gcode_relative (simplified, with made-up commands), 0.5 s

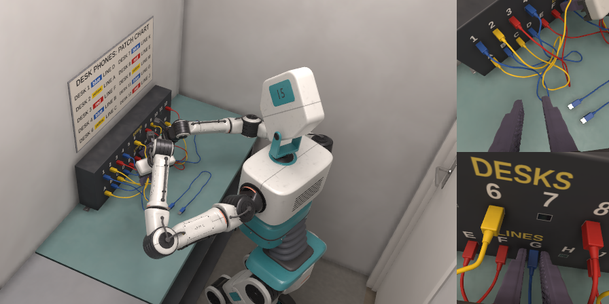R 652 153 65, 61 24 -75, 37 -93 1, 20. L 396 347 214, 40 -9 -91, -20 -98 0, 28. Camera -560 1135 1472, 46 -59 -66, -72 -68 12

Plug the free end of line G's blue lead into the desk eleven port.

T1 G91 G1 X-12.2 Y-4.9 Z15.2 A0.0 B0.0 C0.0 S27.9
